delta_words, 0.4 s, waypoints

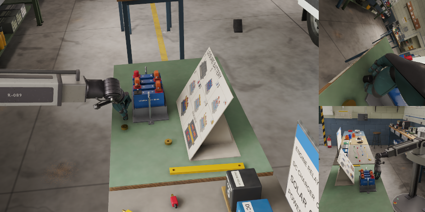R -201 923 1403, 30 95 7, -23 0 97, 29, tips 15 26 122, 24 71 123, 6 69 123, -9 31 78, -18 32 70. Base. Camera 949, -3 54 84, 100 5 0

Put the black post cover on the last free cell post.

R down 5 tipaway 0 close 12t500506500i500496500m500492500r500500500l500500500 B500500500
